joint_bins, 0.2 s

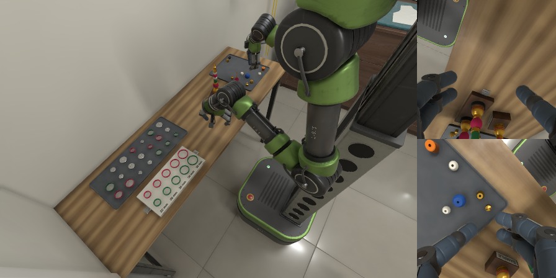R joints -6 -12 130 -28 -88 -139, 415 -238 955, 1 1 -100, -75 66 0, 22, tips 0 -20 146, 12 19 147, -12 19 147. L joints -12 -25 135 -11 -69 -140, 376 144 936, 10 -25 -96, 93 37 0, 71, tips 0 45 145, 12 -43 146, -12 -43 147. Torso joints 683. Base. Camera 29 603 1629, 38 -42 -82, -82 -57 -8

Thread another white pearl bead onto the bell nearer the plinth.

144 127 115 124 135 143 44 128 128 128 128 128 128 128 128 128 128 128 128 128 128 128 145 128 128 128 128 128 128 128 128 128 128 128 128 128
